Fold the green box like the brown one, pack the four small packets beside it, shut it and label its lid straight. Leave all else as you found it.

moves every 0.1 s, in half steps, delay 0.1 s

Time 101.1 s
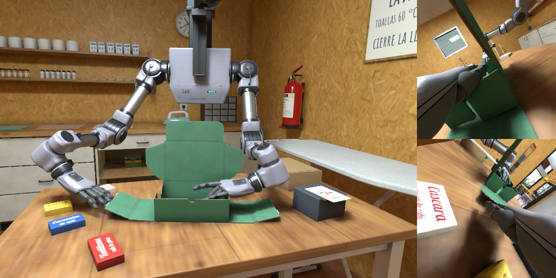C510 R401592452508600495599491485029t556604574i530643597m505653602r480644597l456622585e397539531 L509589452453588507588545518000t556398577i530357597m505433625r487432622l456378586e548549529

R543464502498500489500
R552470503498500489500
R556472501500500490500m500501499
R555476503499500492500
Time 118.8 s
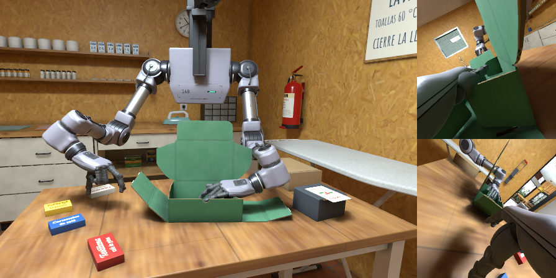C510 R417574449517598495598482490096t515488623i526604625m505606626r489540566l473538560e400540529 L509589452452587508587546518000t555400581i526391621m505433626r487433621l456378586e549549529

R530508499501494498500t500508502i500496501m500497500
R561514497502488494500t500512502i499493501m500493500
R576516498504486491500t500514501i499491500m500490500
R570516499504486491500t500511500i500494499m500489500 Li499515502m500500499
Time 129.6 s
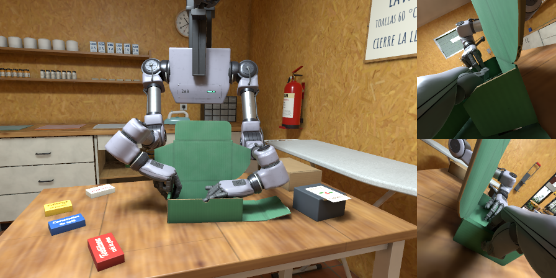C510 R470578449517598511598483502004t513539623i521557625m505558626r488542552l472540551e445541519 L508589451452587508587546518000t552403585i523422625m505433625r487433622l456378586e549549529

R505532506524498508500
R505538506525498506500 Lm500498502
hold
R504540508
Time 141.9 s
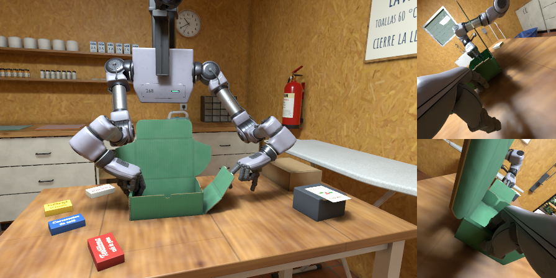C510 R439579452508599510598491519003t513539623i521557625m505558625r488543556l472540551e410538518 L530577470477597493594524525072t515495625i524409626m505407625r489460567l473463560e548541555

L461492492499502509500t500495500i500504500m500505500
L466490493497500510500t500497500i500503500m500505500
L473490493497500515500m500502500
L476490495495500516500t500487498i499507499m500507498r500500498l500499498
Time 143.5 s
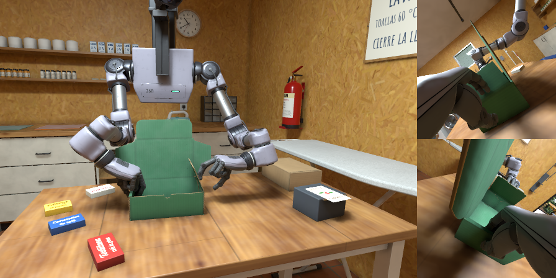C510 R439579452508599510598491519003t513539623i521557625m505558625r488543556l472540551e410538518 L501571464439578484575563519050t515486624i523423626m505419625r489460566l473462559e537546552

L465504494499502504500i501494500m500498501
L463506493501504498500i501492500
L466508493501504491500i501493500m500501499
L474506496502504484500i500498500m500501500
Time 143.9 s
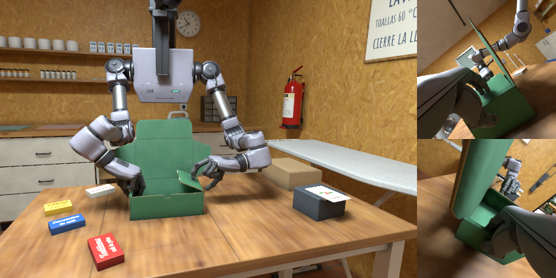C510 R439579452508599510598491519003t513539623i521557625m505558625r488543556l472540551e410538518 L494571462436576485573566518051t515486624i523421625m505419626r489460566l473462559e532547550

L481508499505502476500i500501500m500501500
L486510499507500470500i500502500
L488512499507500466500m500501500
L491514499509500464500
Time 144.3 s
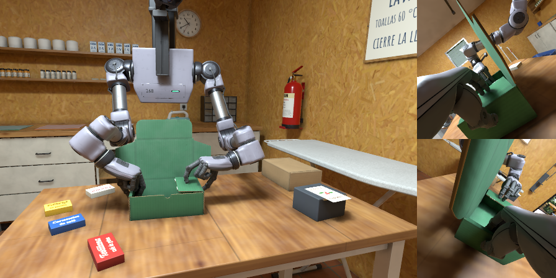C510 R439579452508599510598491519003t513539623i521557625m505558625r488543556l472540551e410538518 L490572461449585488583553518051t515486624i524420625m505420625r489460566l473462559e524549548

L491514499509500464500
L493514500507500466500
L493516500507500466500
L496512499507500473500
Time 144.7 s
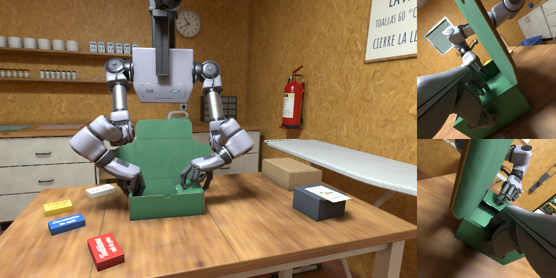C510 R439579452508599510598491519003t513539623i521557625m505558625r488543556l472540551e410538518 L489576461472596493593529520051t515486624i523420625m505420625r489460566l473462559e513550544

hold
R503514502 L502502501501500496500m500501501
hold
L502502501
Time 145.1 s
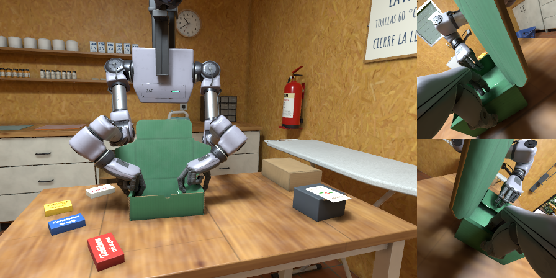C510 R439579452508599510598491519003t513539623i521557625m505558624r488543556l472540551e410538518 L488577461483599496596517521051t515486624i523420625m505420625r489460566l473462559e506550542

L502502501500500497500t500497500i500503500m500500499
L502504501497500493500t500495500i500505500m500500499
L502504501497500490500
L500504503498500489500t500495500i500502500m500503500
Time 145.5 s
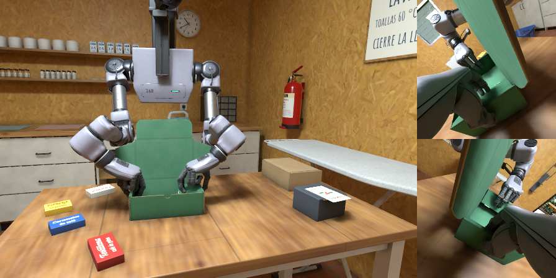C510 R439579452508599510598491519003t513539623i521557625m505558625r488543556l472540551e410538518 L488578461486599495597515521048t515484624i523422625m505420625r489460566l473462559e505550542

L502504501500500490500t500494500i500504500m500504500r500500499l500500499
L504504501500500493500t501494499r500500498l500500498
L509502501502500494500t501494499i500505499m500504499
L509502501504500495500t500494499i500506499m500504499r500499498
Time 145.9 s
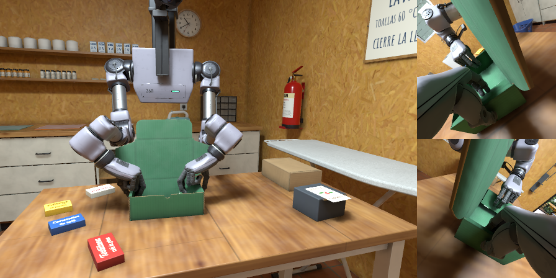C510 R439579452508599510598491519003t513539623i521557625m505558624r488543556l472540551e410538518 L489578461492600495597509521043t515481624i523423626m505422625r489460565l473462559e502550542

L510502503505500494500m500505499
L510502503503500492500i500506500l500499499
L510502503502500494500t500497500i500504500
L510502503502500494500t500497500i500504500m500504500
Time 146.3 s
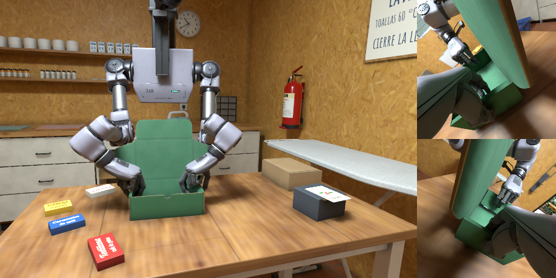C510 R439579452508599510598491519003t513539623i521557625m505558625r488543556l472540551e410538518 L490579461496600497598504521036t515476624i523425625m505425625r489459563l473462557e501550541

L512502504503500492500t500497500i500505500
L512502504503500492500m500504500
L512500504502500494500t500497499i499506499m500505499
L510500503504500495500i499506499m500505499
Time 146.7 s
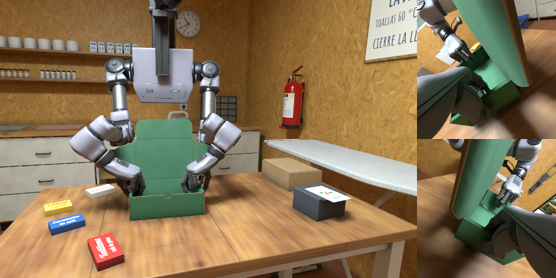C510 R439579451508599510598491519003t513539623i521557625m505558625r488543556l472540551e410538518 L492579462501600499598500521031t515473624i523426626m505426625r489459563l473462557e500549540

hold
Lt500499500
R502500501 L502500501i500505499
Lm500504499
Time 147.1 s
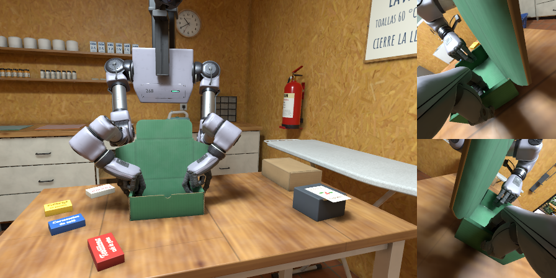C510 R439579451508599510598491519003t513539623i521557625m505558625r488543556l472540551e410538518 L493579462502600501598497521027t515470623i523429625m505428625r489459563l473462557e500549539

Lt500499500
Li500504499
Lt500499500
Lt500499500
Li500504500m500503500
R497506500 L504500501
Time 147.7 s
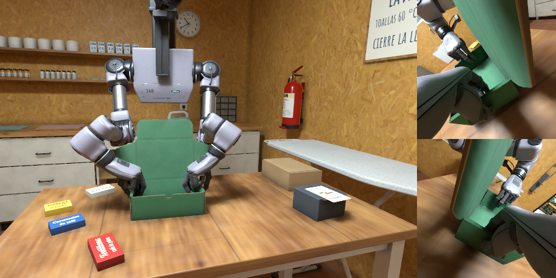C510 R439579452508599510598490518003t513539623i521558625m505558625r488543556l472540551e410538518 L493579462503600501598497521023t515469623i522431625m505430625r489459563l473462557e500549539

R497514500499500502500 L506498502t500499500
R496516502 L509498501497500508500i500505499m500504499
L509500501495500521500t500498500
Rt506528486m500484492 L510500503493500530500
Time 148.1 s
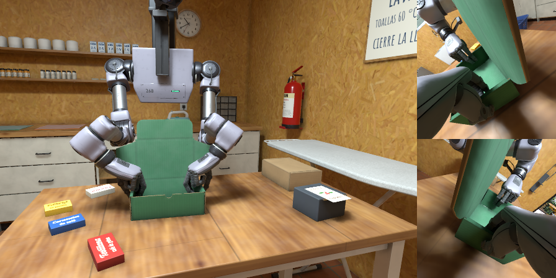C510 R439579451508599510598491519003t513540623i521558625m505558625r488543556l472540551e410538518 L493579462498600499598502521021t515468623i522432625m505431625r489459563l473462557e501549540

L510498503494500533500t500497500i500505499m500504499
L510498503493500534500t500497500i500506499m500505499r500500499
L509498501493500534500t500496499i499507499m500505499l500500499
L508500503493500534500t500495498i499507498m500506498r500500499
